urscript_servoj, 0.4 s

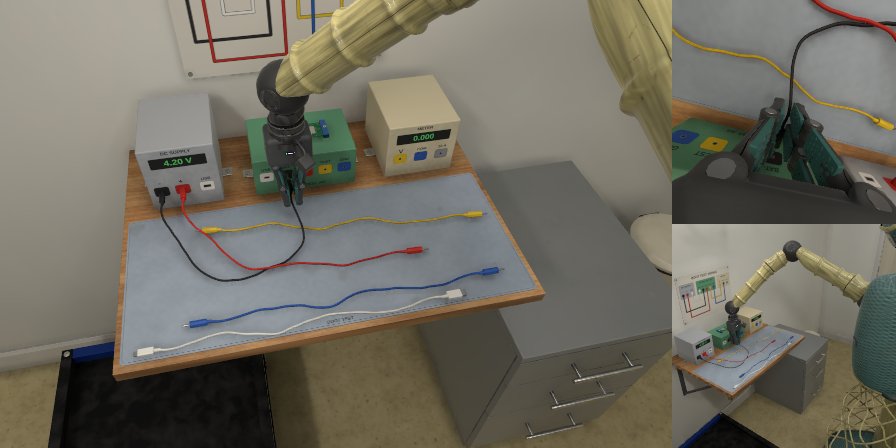R joints 120 29 19 84 -44 -46 50, 839 -377 57, -1 1 -100, 54 84 0, 10. Torso joints 678. Camera 289 66 755, 46 -48 -75, -71 -70 1
servoj([2.0910, 0.5109, 0.3243, 1.4593, -0.7669, -0.8104, 0.8772])
rq_move(231)
set_torso([0.678])

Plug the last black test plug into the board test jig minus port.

servoj([2.0737, 0.5118, 0.3345, 1.4170, -0.7561, -0.8304, 0.8521])
rq_move(255)
